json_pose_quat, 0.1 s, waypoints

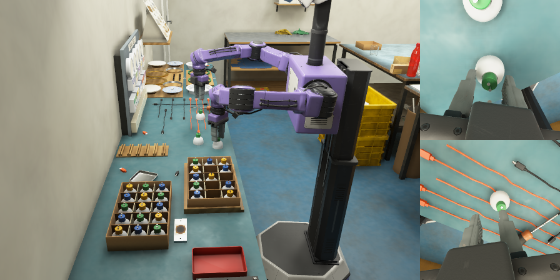R 552 -331 142, 0 0 -100, 71 -71 0, 27. L 445 -23 53, 0 0 -100, -60 -80 0, 40. Base. Camera 422 1488 778, 4 -90 -44, -100 -4 1
{"right": {"position": [0.552, -0.331, 0.142], "rotation": [0.002, 0.924, 0.381, 0.000], "gripper": 0.027}, "left": {"position": [0.445, -0.023, 0.053], "rotation": [0.000, -0.949, 0.314, 0.000], "gripper": 0.040}, "base": [0.000, 0.000, 0.000]}

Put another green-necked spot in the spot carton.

{"right": {"position": [0.552, -0.332, 0.142], "rotation": [0.000, 0.923, 0.385, 0.000]}, "left": {"position": [0.445, -0.023, 0.052], "rotation": [-0.001, -0.949, 0.314, 0.001], "gripper": 0.017}, "base": [0.000, 0.000, -0.001]}
